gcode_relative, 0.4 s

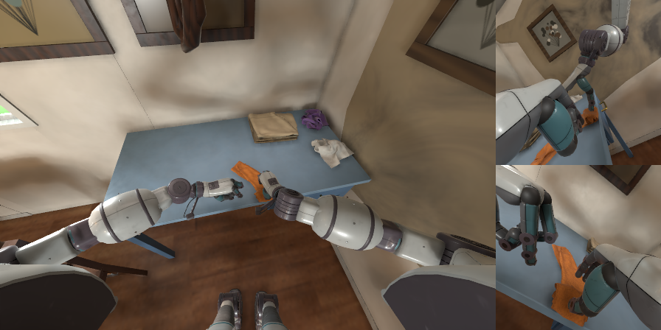R 494 -77 856, 26 5 -97, 94 20 26, 50, tips 22 23 154, 30 93 155, 6 93 155. L 453 40 874, 17 -56 -81, -24 77 -59, 0, tips 30 -54 100, 26 -59 153, 8 -55 93. Base. Head 0 52. Camera 101 0 1542, 61 0 -79, 0 -100 0

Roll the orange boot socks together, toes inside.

T1 G91 G1 X-19.3 Y-4.2 Z-2.7 A3.0 B-12.8 C-0.4 S53.5
T1 M100 (thumb) 0.0 -2.2 -0.4
T1 M100 (index) 0.1 1.8 0.0
T1 M100 (middle) 0.0 1.9 0.0
